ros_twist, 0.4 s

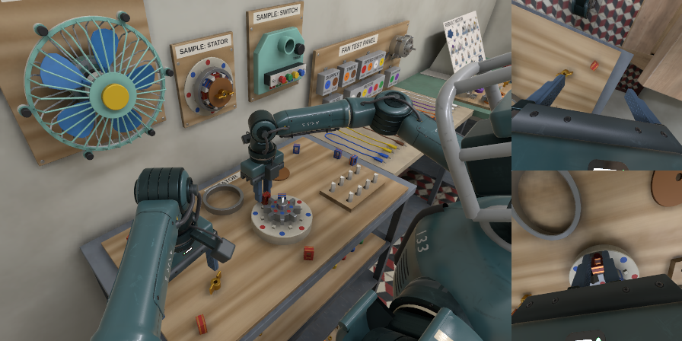R 535 -1 64, -1 0 -100, 0 -100 0, 21. L 369 331 158, -1 0 -100, -14 99 0, 110. Base. Camera 39 463 642, 60 -54 -59, -67 -74 -1

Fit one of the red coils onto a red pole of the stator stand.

right_twist: {linear: {x: -0.013, y: -0.001, z: 0.003}, angular: {x: 0.00, y: -0.01, z: -0.02}}
right_gripper: {position: 0.000}
left_twist: {linear: {x: 0.000, y: 0.000, z: 0.000}, angular: {x: 0.00, y: 0.00, z: 0.00}}
left_gripper: {position: 0.110}
cmd_vel: {linear: {x: 0.000, y: 0.000}, angular: {z: 0.000}}
